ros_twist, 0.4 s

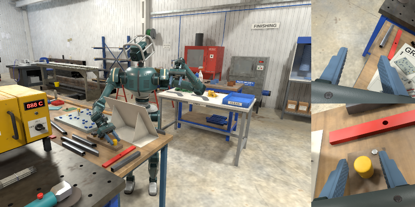R 635 -75 48, 40 69 -61, 86 -50 0, 49. L 473 290 395, 77 -17 -62, -20 -98 2, 49. Base. Camera 1700 243 619, -96 -6 -28, -7 100 2

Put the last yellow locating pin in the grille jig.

right_twist: {linear: {x: 0.000, y: 0.000, z: 0.000}, angular: {x: 0.00, y: 0.00, z: 0.00}}
right_gripper: {position: 0.000}
left_twist: {linear: {x: 0.000, y: 0.000, z: 0.000}, angular: {x: 0.00, y: 0.00, z: 0.00}}
left_gripper: {position: 0.049}
cmd_vel: {linear: {x: 0.000, y: 0.000}, angular: {z: 0.000}}
